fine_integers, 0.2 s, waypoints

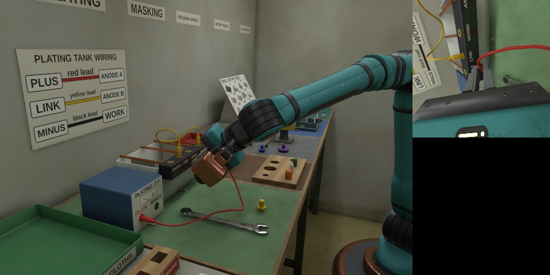R 645 538 119, 77 -6 -63, -63 -22 -75, 10. Camera 263 1226 415, 44 -85 -27, -89 -46 0
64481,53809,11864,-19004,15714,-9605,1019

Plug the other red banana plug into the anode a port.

64994,54068,13597,-22999,11338,-10948,0
